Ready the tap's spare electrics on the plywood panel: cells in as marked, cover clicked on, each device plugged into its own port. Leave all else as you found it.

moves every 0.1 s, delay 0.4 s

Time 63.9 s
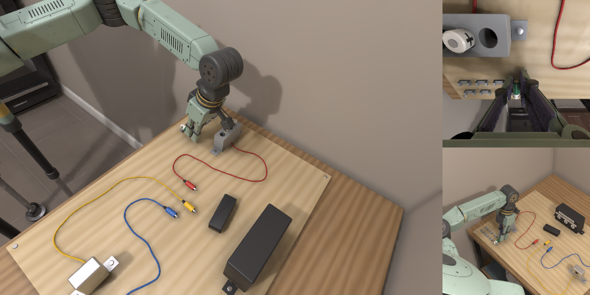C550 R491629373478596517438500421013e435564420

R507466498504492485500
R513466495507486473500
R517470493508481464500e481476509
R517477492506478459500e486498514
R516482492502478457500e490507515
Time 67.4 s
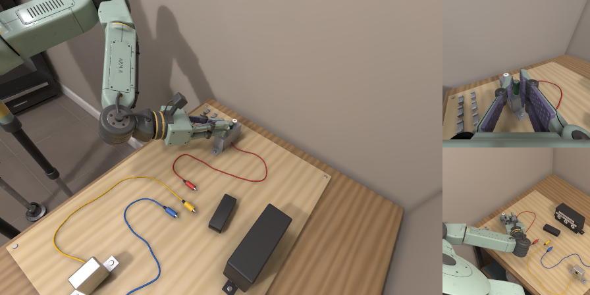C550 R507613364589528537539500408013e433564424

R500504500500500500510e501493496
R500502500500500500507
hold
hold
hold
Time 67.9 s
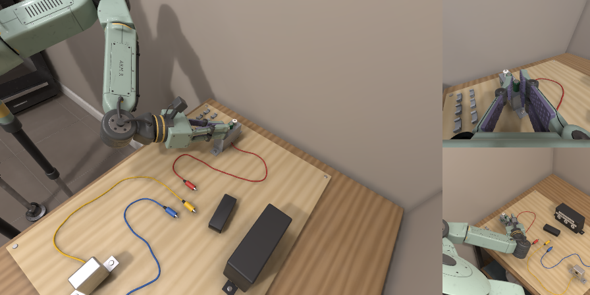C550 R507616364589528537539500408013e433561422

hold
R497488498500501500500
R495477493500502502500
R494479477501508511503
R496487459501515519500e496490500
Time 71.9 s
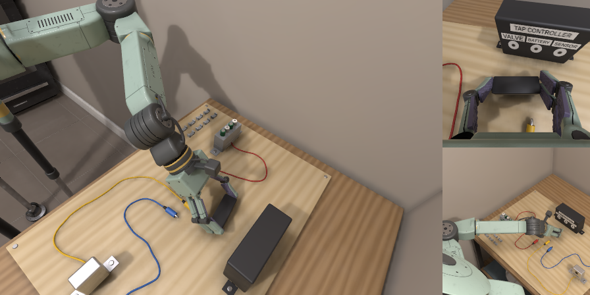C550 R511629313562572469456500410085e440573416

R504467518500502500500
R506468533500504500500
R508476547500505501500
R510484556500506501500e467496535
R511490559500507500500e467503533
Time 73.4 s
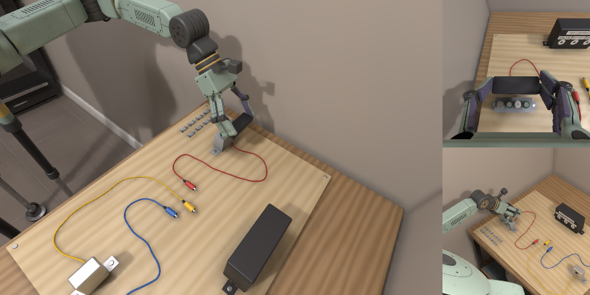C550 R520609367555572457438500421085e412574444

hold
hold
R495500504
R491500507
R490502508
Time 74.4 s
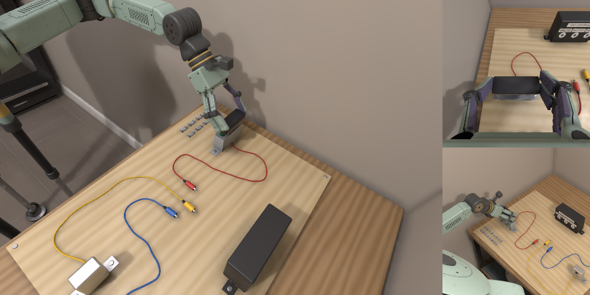C550 R515611371555572457438500421085e406575447

R500508500
R500507500
R499507500
R499509500
R500511500
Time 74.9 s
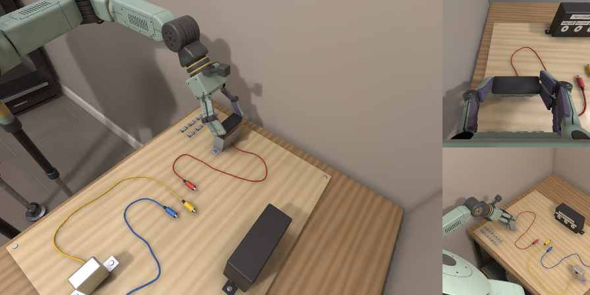C550 R515616371555572457438500421085e406577448

R500512500
hold
hold
R499505500
R499500500
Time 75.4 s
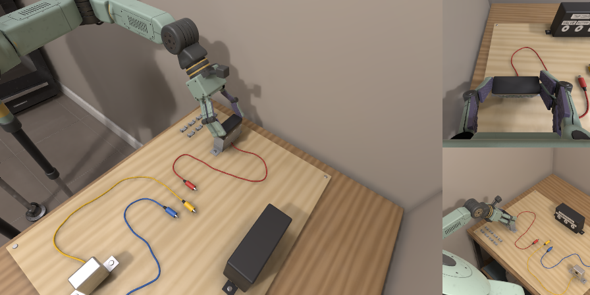C550 R515616371556571456438500421085e406578448

R499499500
hold
hold
R499499500500501501513
hold
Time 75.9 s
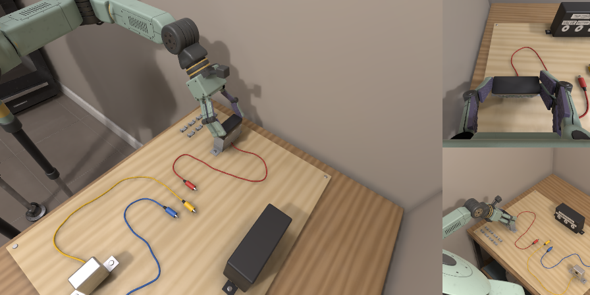C550 R515616371555571457438500421085e406578448

hold
hold
hold
hold
R499494501
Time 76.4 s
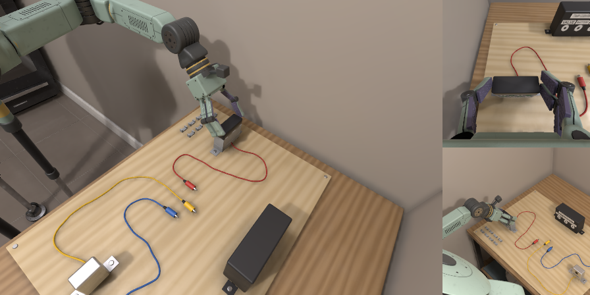C550 R514616371555572456438500422096e406578448

R498482502
R492476496502499501500
R483476483503499504500
R476485469505499507500
R471499458508500510500
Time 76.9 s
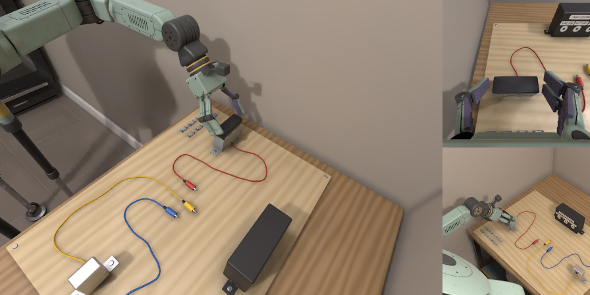C550 R514612372554572456438500422098e405576448

R469511453511500514460
R471516453513500519460
R472518453516500522460e551484454
R476519458517500523460e554495448
R480520465515500521460
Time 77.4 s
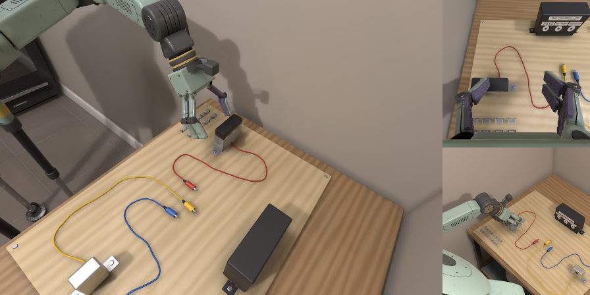C550 R501608355543584467439500421097e412559440

R487521477511500514460
R492520488506500508460
R497516496
R500510499
hold
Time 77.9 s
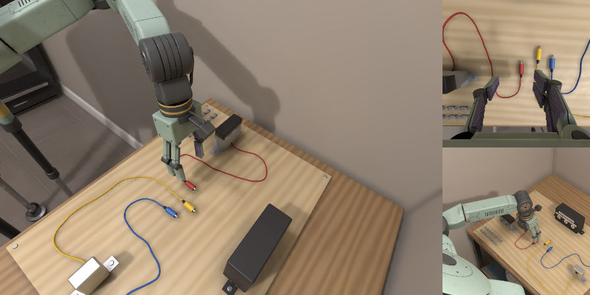C550 R488619335509599493439500421057e435554416

hold
hold
hold
hold
R501510500500501500494
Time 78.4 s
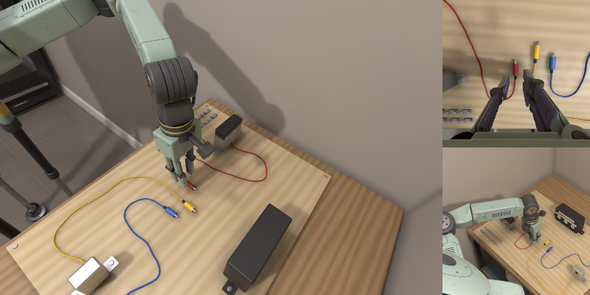C550 R488623334507600495439500421026e437556414

R502519501
R502519500500501500500
R501513499
R500507499
hold
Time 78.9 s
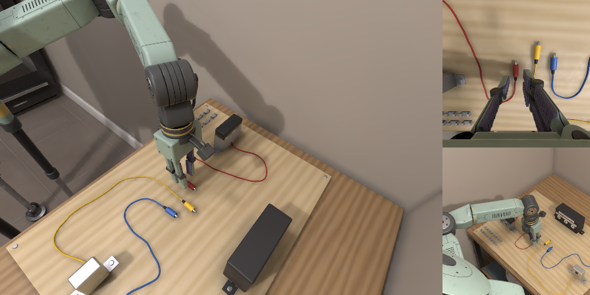C550 R488627334507600495438500421022e437557414

R500501501500500500480
hold
hold
hold
hold
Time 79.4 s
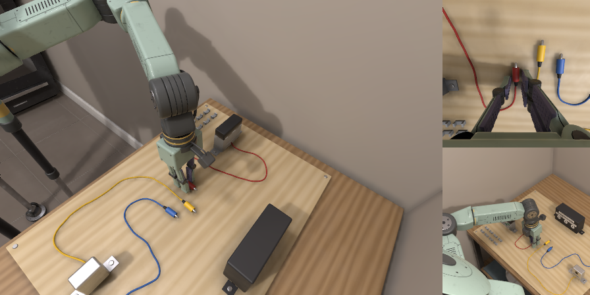C550 R489631333507600494438500422020e438559414

hold
hold
hold
R501490499
R504480495
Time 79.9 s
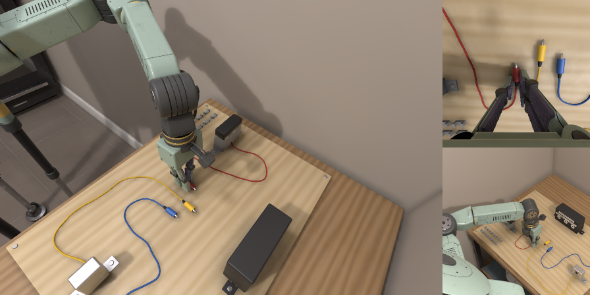C550 R488631334507600494438500422012e438559414

R512479482
R522485469
R528492461500499500500
R531498458
R531502461
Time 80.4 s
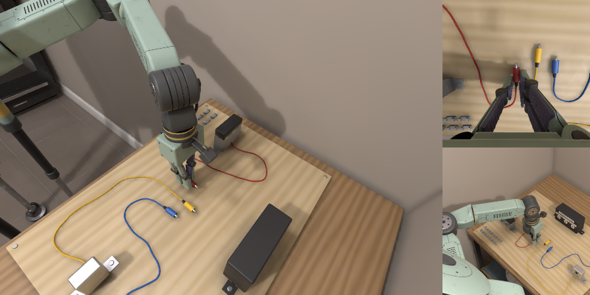C550 R490625332507600494438500422011e438557413

R530504467
R527503475
R522503482
R516502489
R510500494
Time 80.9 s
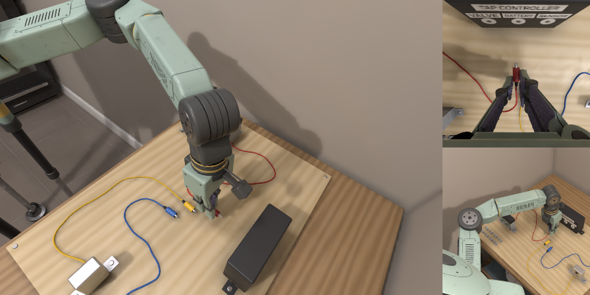C550 R506623310506600495439499421011e450561386

hold
R501500499
hold
hold
hold
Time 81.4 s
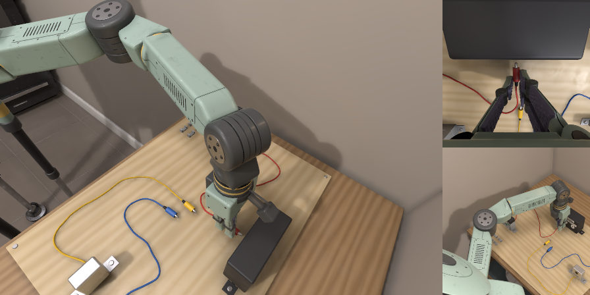C550 R514624304507600494439500421011e452563377

R501500499
R503500498
R504500497
R504500497
R504500497
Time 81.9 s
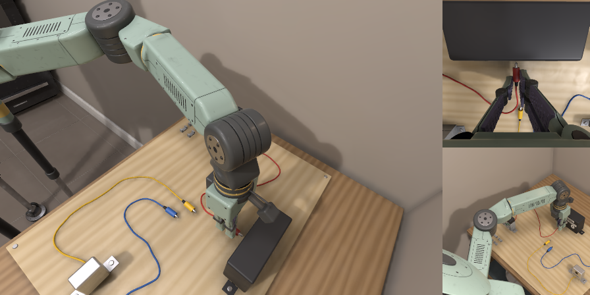C550 R514624303507600494439500421011e452563376

R505500497
R506500496
R506500496
R507500496
R507501495
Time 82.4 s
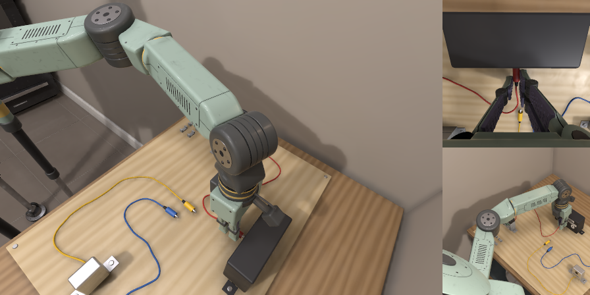C550 R516623302506600495438499421011e453564373

hold
hold
R501500500
R499500501
R499500501
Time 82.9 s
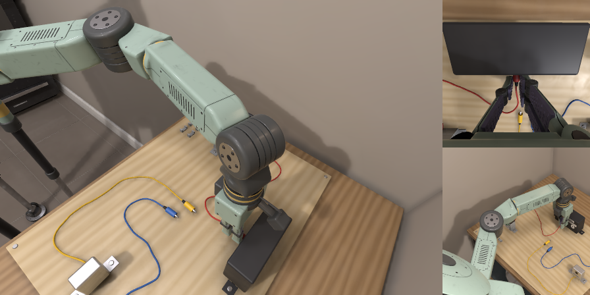C550 R517623301505600495438499421011e453565370

R499500501
hold
hold
R499500501501500500510
R499500501501500500509
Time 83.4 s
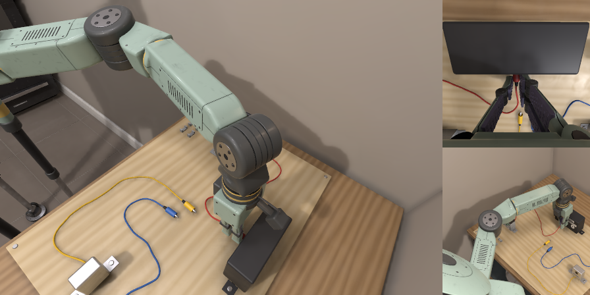C550 R517624301507600494439500421011e453564372

hold
hold
hold
hold
R498494501500500500505
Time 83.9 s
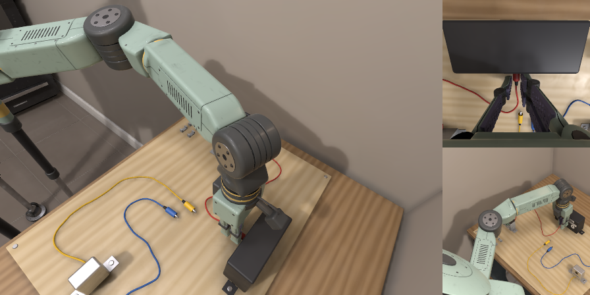C550 R517624301507600495438500421021e453564372

R494484504
R483479508499499500500
R466482513
R453490516500499501500
R446497518500498501500
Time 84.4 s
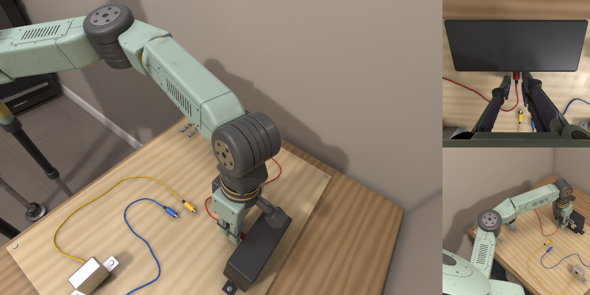C550 R516621302507600495438500421025e452562373

R445503517500498501500e487495539
R450504516500498501500e490505534
R459507513e492506526
R470513509
R483516505
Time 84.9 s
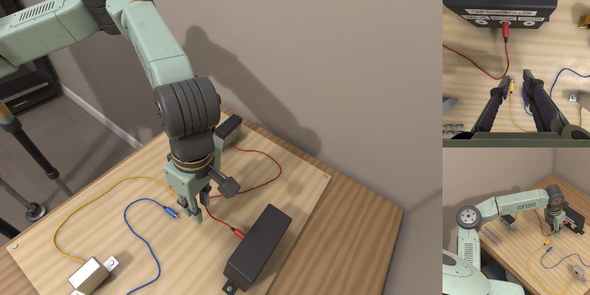C550 R492616311508600494441500419026e446554395

R494514502
R499510500
hold
R500500500500499500500
hold
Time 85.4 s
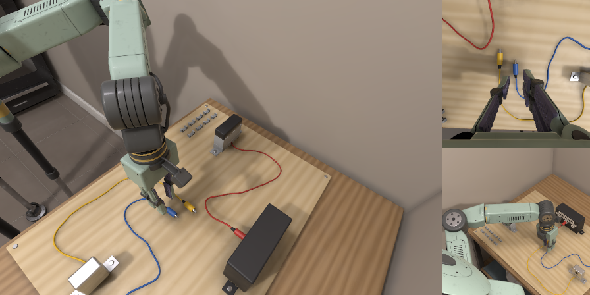C550 R478622315508600494442500419026e443557404

R500500500
hold
hold
hold
R500507500500500500494
